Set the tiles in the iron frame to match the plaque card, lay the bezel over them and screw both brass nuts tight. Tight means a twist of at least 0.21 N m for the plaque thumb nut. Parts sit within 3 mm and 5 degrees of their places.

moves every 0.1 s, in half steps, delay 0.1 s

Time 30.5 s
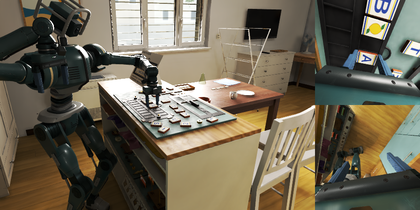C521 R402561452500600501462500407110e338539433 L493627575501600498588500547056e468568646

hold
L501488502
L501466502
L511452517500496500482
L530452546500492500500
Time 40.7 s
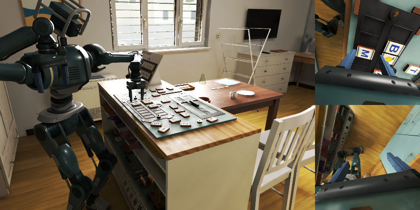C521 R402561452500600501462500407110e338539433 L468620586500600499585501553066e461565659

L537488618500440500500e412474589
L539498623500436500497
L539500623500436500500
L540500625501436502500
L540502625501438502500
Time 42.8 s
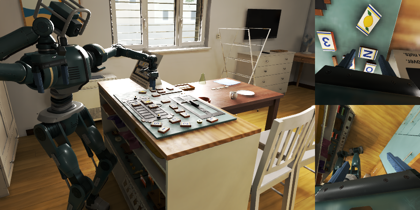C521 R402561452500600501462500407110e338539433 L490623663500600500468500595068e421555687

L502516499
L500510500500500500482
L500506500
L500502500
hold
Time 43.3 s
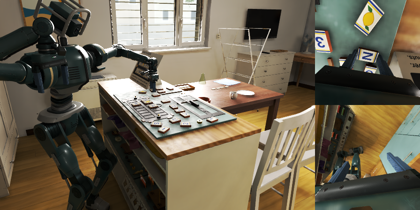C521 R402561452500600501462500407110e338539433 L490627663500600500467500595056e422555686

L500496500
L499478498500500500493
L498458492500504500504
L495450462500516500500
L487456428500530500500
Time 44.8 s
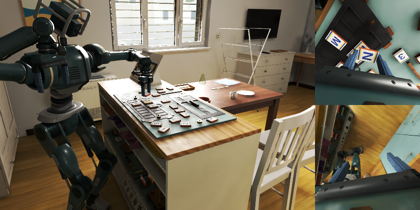C521 R402561452500600500462500407110e338539433 L481617601500600500554500584055e450561671

L480500380500550500500
L479500383499548498500
L481504391497544499500
L483510408498538501500
L489520443500526500500
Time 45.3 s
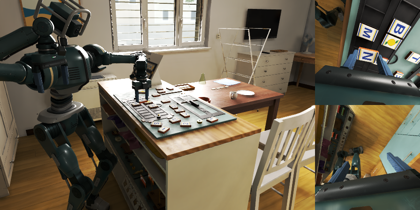C521 R402561452500600501462500407110e338539433 L477618570500600500584501554055e469565646

L496528473500512500500
L498520492
L499508498
hold
hold
L500506500498500501500
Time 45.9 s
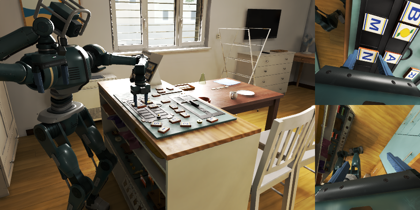C521 R402561452500600501462500407110e338539433 L476622564499600500589501546055e472568638

L500512500
L500516500
L500516500
L500516500
L500514500
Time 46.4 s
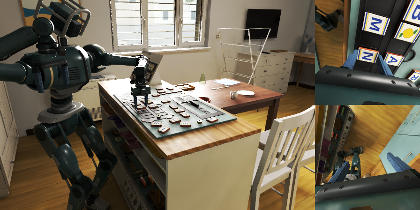C521 R402561452500600501462500407110e338539433 L476625564499600499589501546055e471569639

hold
hold
L500502500498500501514
L500502500498500501511
hold
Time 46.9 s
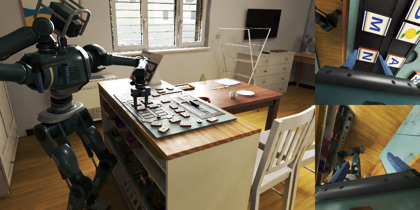C521 R402561452500600501462500407110e338539433 L476627564499600499589501546060e471570639

L500500500
L500496500
L499474503
L504454512500502500500
L514452547500504500505
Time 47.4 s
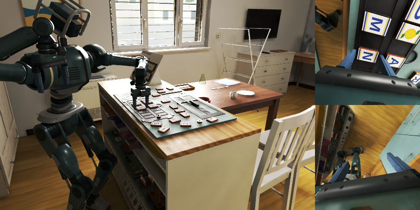C521 R402561452500600501462500407110e338539433 L476624564499600498589502546066e471568640

L525462586502504499500e469470576
L530480613500504500500e450476597
L532494623500506500497e437478603
L535502628500506500500
L537500627500506500500
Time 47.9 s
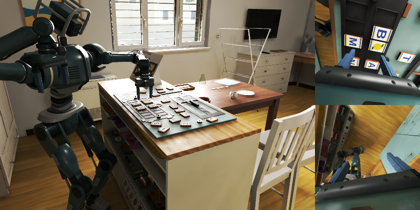C521 R402561452500600501462500407110e338539433 L482617587499600499590501543068e461563659

L537500627502506499500
L538500629502506499500
L537502627502506499500
L537502627500508500500
L539500626500508500500
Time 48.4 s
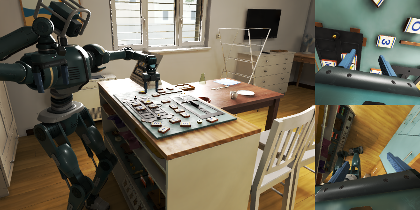C521 R402561452500600501462500407110e338539433 L490617622500600499593500538068e441559678

L539500626502506499500
L537502627502506499500
L537500627502506499500
L535500619502506499500
L531504603502506499500
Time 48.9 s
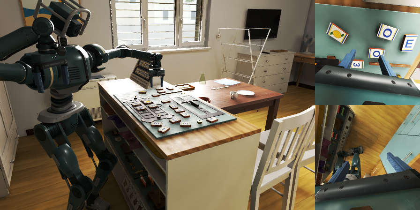C521 R402561452500600501462500407110e338539433 L499617656500600499595500532068e430557683

L522516572
L512526537
L504520513
hold
hold
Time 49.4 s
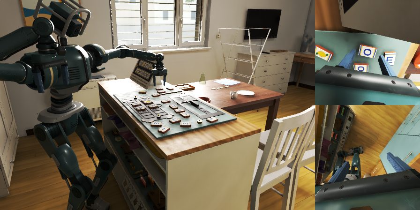C521 R402561452500600501462500407110e338539433 L504621673500600500596500529068e430557683

hold
hold
L499512498500502500500
L499524498
L499530498
L499526498
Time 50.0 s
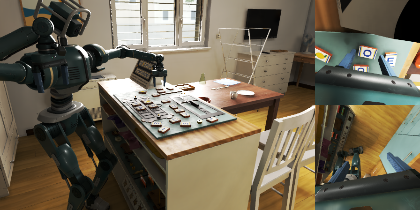C521 R402561452500600501462500407110e338539433 L503624673500600500596500528068e431557683

L499520498
L500512500500500500482
hold
hold
L500500500
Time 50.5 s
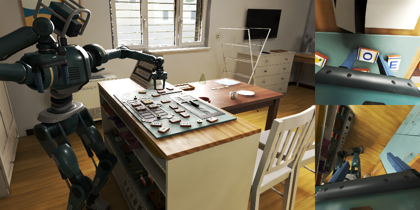C521 R402561452500600501462500407110e338539433 L503628673500600500596500528056e431557683

L500496500
L499476498500500500493
L498456492500500500504
L486450462500498500500
L474456426500496500500
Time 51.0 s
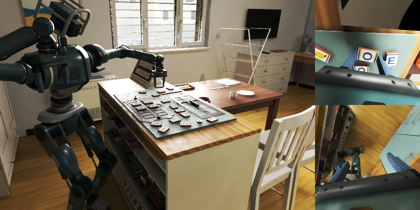C521 R402561452500600501462500407110e338539433 L502620669500600500596500529055e430556684

L463472400500494500500
L460490388501494502500
L456500381499494503500
L456500377498492501500
L455500379498492501500
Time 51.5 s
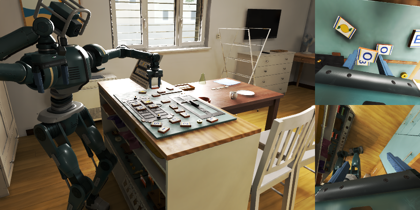C521 R402561452500600501462500407110e338539433 L493617639500600500594500535055e432557682

L456500381499494503500e548512476
Re498498501 L458500380499494503500e556508465
L459500382500494500500
L459498382500494500500
L456500381498494501500
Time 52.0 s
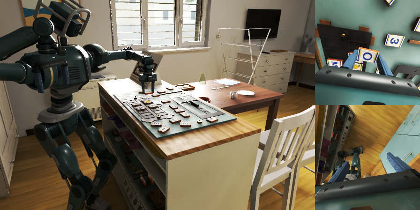C521 R402561452500600501462500407110e338539433 L482617607500600500592500540055e448560673

L458500380498492501500
L457500383498492501500
L461502392500494500500e565512411
L467508407500496500500e553508418
L480520438498496501500
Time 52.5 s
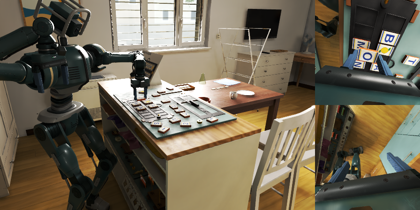C521 R402561452500600500462500407110e338539433 L473618579499600500589501545055e463564655

L489530470
L496522493
L500508500
hold
L500500500
L500502500
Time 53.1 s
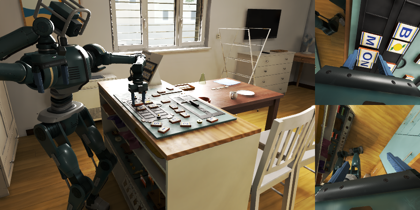C521 R402561452500600501462500407110e338539433 L471622573499600499589502546055e468566648

L500506500499500498500
L499512498
L499516498
L500518500
L502516499
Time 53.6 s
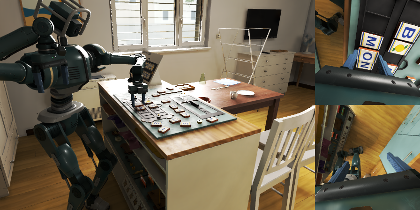C521 R402561452500600501462500407110e338539433 L471625573499600499589501546055e467568648

L502514499
L500508500
hold
hold
L500502500500500500515
L500502500500500500511
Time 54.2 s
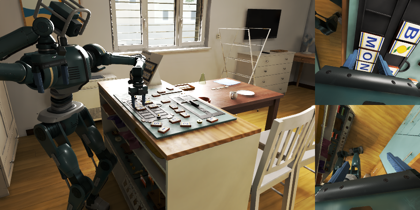C521 R402561452500600501462500407110e338539433 L472627573500600499589501546055e467569648

hold
hold
L500488500
L501466502
L511452521500490500500
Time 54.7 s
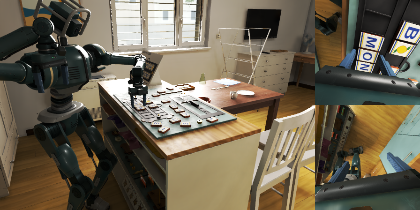C521 R402561452500600501462500407110e338539433 L471626573500600499589501546066e467568648

L528452551500474500505
L542468580500462500500
L553486597500454500500
L557498606501448502497
L560500606501446502500
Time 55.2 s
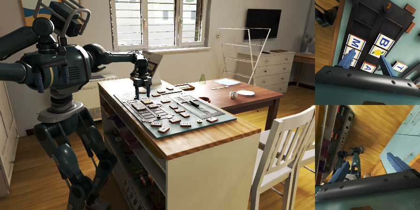C521 R402561452500600501462500407110e338539433 L479617588500600499574501567071e459563661

L561500608502446499500
L559500609502446499500
L558502607500448500500
L561502608500448500500
L561500608502446499500
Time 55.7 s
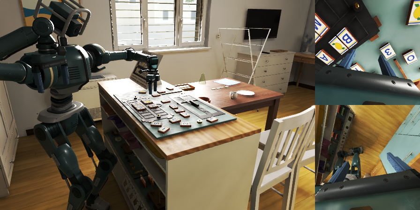C521 R402561452500600501462500407110e338539433 L496617621500600499529501596068e444560676

L560500606502446499500
L561500608502448499500
L561500608500448500500
L561500608500446500500
L561500608502446499500
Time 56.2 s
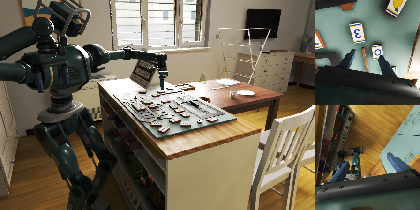C521 R402561452500600501462500407110e338539433 L511617651500600499480501598068e442560677

L557502601503452501500e527500482
L554502594503454501500e532498475
L542508571502466499500
L525522541502480499500
L512526514502492499500
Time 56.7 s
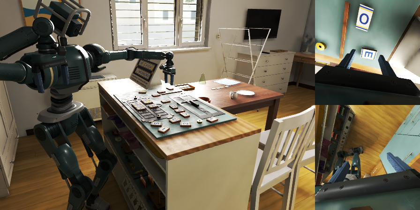C521 R402561452500600501462500407110e338539433 L522618673500600499445501583068e448560673

L504514503
hold
L500500500
hold
L502506499500502500500
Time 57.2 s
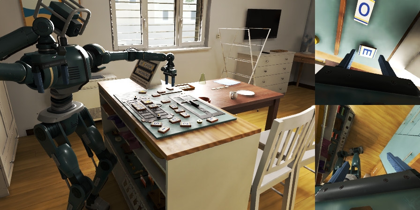C521 R402561452500600501462500407110e338539433 L523621676500600500442500581068e449561672

L502518499500504500500
L500526500500506500500
L500528500
L500522500
L500516500
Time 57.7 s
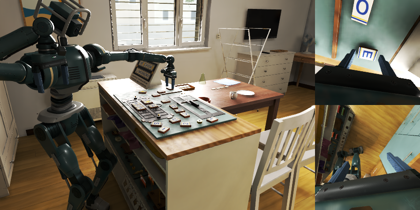C521 R402561452500600501462500407110e338539433 L524626676500600500444500583068e450562671

L500508500500500500482
hold
hold
hold
hold
